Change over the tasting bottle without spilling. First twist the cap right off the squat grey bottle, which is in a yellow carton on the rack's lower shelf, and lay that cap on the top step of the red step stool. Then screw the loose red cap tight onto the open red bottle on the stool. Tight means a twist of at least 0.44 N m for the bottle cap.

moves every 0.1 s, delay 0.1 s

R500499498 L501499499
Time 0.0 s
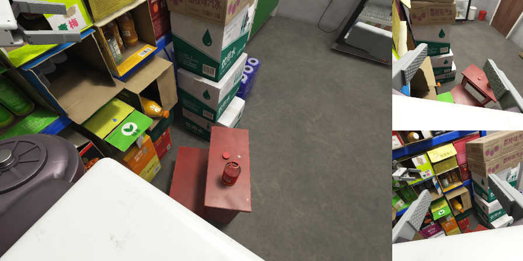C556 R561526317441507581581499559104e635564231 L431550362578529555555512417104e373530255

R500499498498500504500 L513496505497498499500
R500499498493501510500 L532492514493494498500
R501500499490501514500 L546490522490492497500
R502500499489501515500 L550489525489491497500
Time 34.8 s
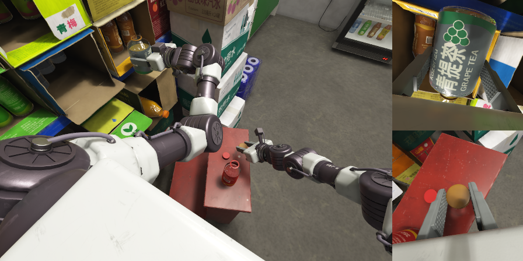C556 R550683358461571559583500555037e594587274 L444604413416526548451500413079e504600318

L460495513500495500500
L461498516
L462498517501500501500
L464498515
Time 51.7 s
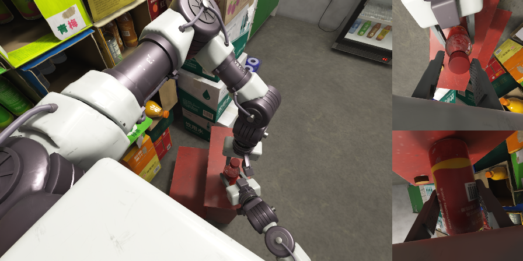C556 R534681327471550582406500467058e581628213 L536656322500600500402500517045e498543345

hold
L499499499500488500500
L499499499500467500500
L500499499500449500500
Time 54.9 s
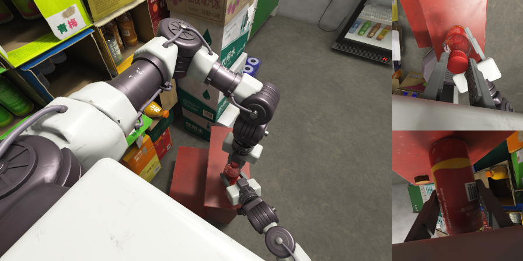C556 R535681327471550582406500467058e582628213 L536655322500600500586500450031e490557347

L500500499500557500500
L500499499500558500500
L500500499500558499500e503489500
L500500500499558499500
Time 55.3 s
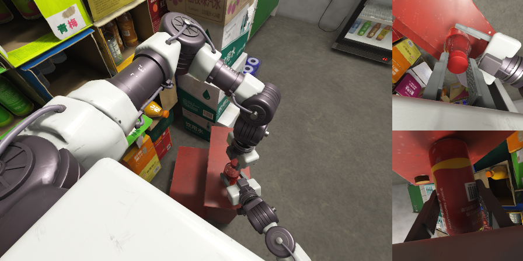C556 R535681327471550582406500467058e582628213 L536655322499600500539500408031e491554347

L500499499500558500500
L500499499500558500500
L500499499500558499500
L500499500499558499500
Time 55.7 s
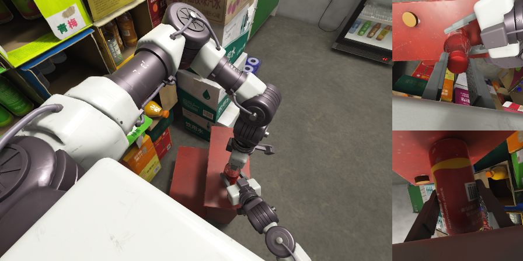C556 R535681327471550582406500467058e582628213 L536655322499600500451500413031e494550346

L500499500499558500500e507488498
L500499499500558500500
L500499499500560499500
L499499499499549499500
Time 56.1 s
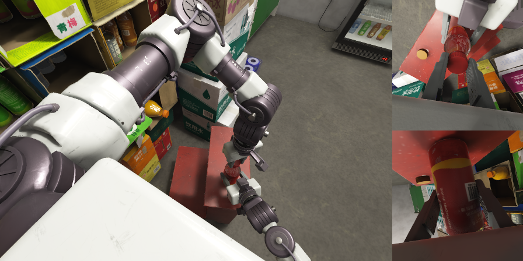C556 R535680327473551582405500469058e581629213 L536655323499600500404499473031e496545345

L499499499499527500500
L499499499500512500500
hold
hold
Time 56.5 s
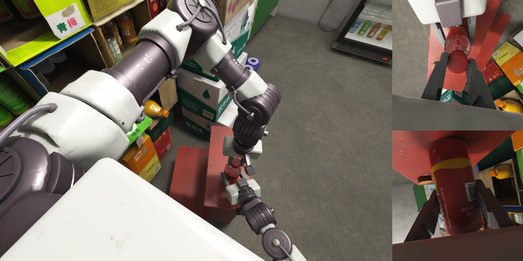C556 R535680327475550583404500472058e580629212 L536655323500600500401500513031e496543345

R497499499500495500529 L499499499500505500525
hold
hold
hold
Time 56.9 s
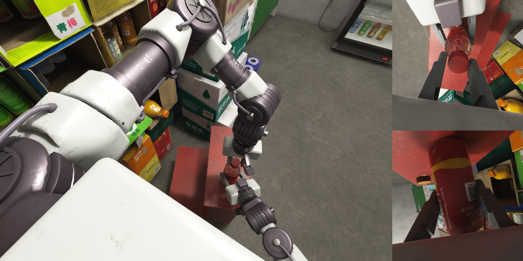C556 R534680327474550582405500470058e580629212 L536655322500600500401500515039e496543345

hold
hold
hold
hold
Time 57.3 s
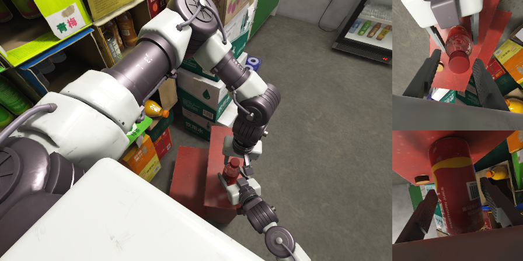C556 R534680327472550582405500468081e582628213 L536655323500600500401500517057e496543345

R501499498 L500497499
R504497489 L500483499
R507495477 L500466499
R510492466 L499452500
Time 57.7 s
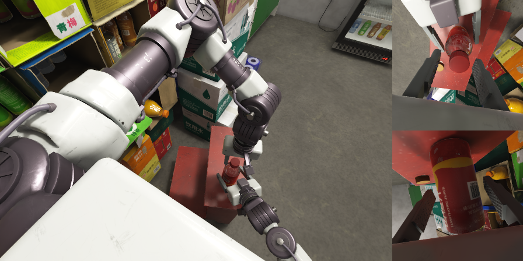C556 R535680326472550582405500467088e582628211 L536653322500600499402500517057e496541345

R513489460 L499450499e493459497
R514487456 L499466500e496471497
R514487457 L500486499e500489498
R508492472
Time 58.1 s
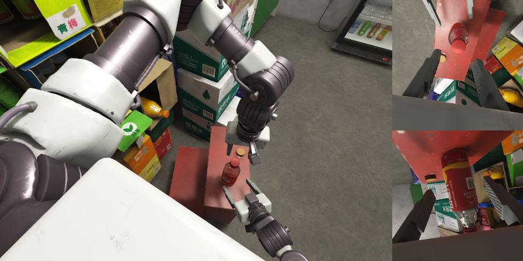C556 R540676311472550582405500468088e589624198 L536636323500600500401500517057e493527345

R503496489 L500500500
hold
hold
hold
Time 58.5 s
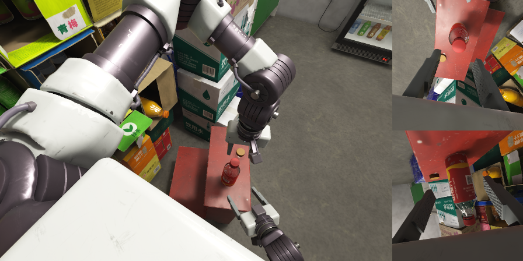C556 R543674304472550582405500467088e592621191 L536636323500600500401500517057e493527345

hold
hold
hold
hold
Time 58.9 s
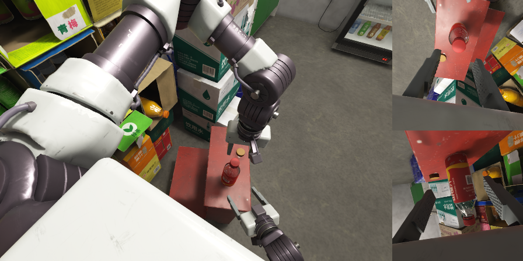C556 R543674304472550582405500467088e592621191 L536636323500600500401500517057e493527345

hold
hold
hold
hold
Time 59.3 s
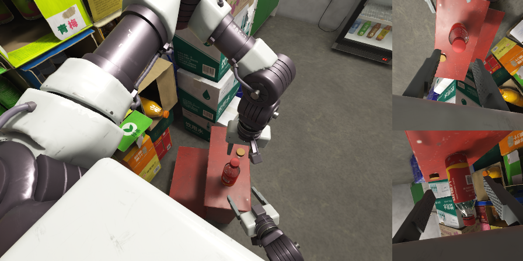C556 R543674304472550582405500467088e592621191 L536636323500600500401500517057e493527345

done
